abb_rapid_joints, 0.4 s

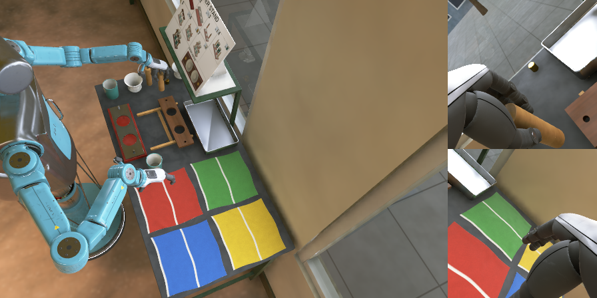R joints 86 81 -95 134 49 -62 63, 404 -317 263, 0 0 -100, 100 0 0, 96, tips 15 -12 123, 21 106 124, 4 106 125. L joints 43 28 -32 73 28 -63 21, 609 284 139, 1 0 -100, -100 0 -1, 20, tips 16 -29 124, 22 -63 125, 3 -66 125. Torso joints 428. Base. Camera 312 -867 1500, 28 42 -86, 92 -39 10
T_ROB_R: MoveAbsJ [86.4,81.4,-94.8,133.7,48.8,-62.5,63.1], vmax, fine, tool0;
T_ROB_R: g_MoveTo 96.0;
T_ROB_R: Set_thumb [15.0,-12.0,123.1];
T_ROB_R: Set_index [21.2,105.6,124.3];
T_ROB_R: Set_middle [4.0,106.3,125.3];
T_ROB_L: MoveAbsJ [43.1,28.0,-32.3,73.0,28.3,-63.0,20.7], vmax, fine, tool0;
T_ROB_L: g_MoveTo 20.3;
T_ROB_L: Set_thumb [15.6,-29.2,123.9];
T_ROB_L: Set_index [22.0,-63.3,125.0];
T_ROB_L: Set_middle [3.5,-65.7,125.2];
Set_torso [428.5];
Set_base [0.0,0.0,0.0];

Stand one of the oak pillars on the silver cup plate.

T_ROB_R: MoveAbsJ [86.5,81.4,-94.7,133.7,48.9,-62.5,63.1], vmax, fine, tool0;
T_ROB_L: MoveAbsJ [38.2,27.8,-34.3,89.0,22.8,-72.4,31.1], vmax, fine, tool0;
T_ROB_L: g_MoveTo 4.4;
T_ROB_L: Set_thumb [19.6,-65.2,106.9];
T_ROB_L: Set_index [20.0,-39.3,114.0];
T_ROB_L: Set_middle [4.5,-50.7,118.2];
Set_base [0.1,-0.2,0.0];
